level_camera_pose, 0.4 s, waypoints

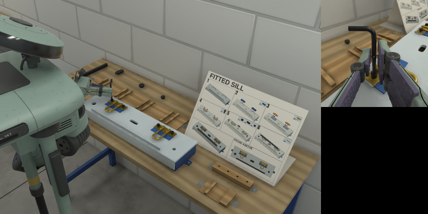R -228 852 1304, 98 21 -1, -1 0 -100, 11. Base. Camera 976, 0 59 81, 100 -1 0
R443713576598521499499500400011 B500500500

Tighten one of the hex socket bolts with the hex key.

R443713576598521499499500400029
